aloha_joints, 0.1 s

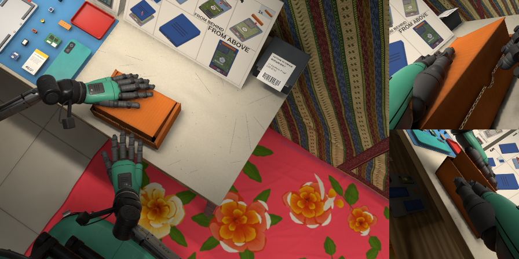R joints 63 44 -97 123 10 -49 66, 386 20 41, 18 15 -97, 75 62 23, 29, tips 55 104 74, 26 144 97, 4 153 102, -19 143 99, -40 123 85. L joints 30 42 -38 92 75 -40 -16, 533 131 29, 6 -35 -94, -79 56 -26, 29, tips 55 -104 74, 26 -144 97, 4 -153 101, -18 -144 97, -40 -124 84. Torso joints 299. Base. Camera 312 -240 1237, 22 13 -97, 54 -84 1
[0.515, 0.739, -0.666, 1.599, 1.304, -0.705, -0.283, 0.31, 0.055, -0.104, 0.074, 0.026, -0.144, 0.097, 0.004, -0.153, 0.101, -0.018, -0.144, 0.097, -0.040, -0.124, 0.084, 1.104, 0.759, -1.694, 2.150, 0.174, -0.858, 1.144, 0.30, 0.055, 0.104, 0.074, 0.026, 0.144, 0.097, 0.004, 0.153, 0.102, -0.019, 0.143, 0.099, -0.040, 0.123, 0.085, 0.299, 0.000, 0.000, 0.000]

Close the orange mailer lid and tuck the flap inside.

[0.446, 0.738, -0.660, 1.611, 1.275, -0.562, -0.386, 0.28, 0.055, -0.104, 0.074, 0.027, -0.142, 0.099, 0.005, -0.153, 0.102, -0.017, -0.144, 0.097, -0.040, -0.122, 0.085, 1.114, 0.841, -1.703, 2.227, 0.193, -0.840, 1.114, 0.30, 0.055, 0.104, 0.074, 0.026, 0.143, 0.097, 0.004, 0.153, 0.103, -0.019, 0.144, 0.098, -0.040, 0.123, 0.085, 0.298, 0.000, 0.000, 0.000]
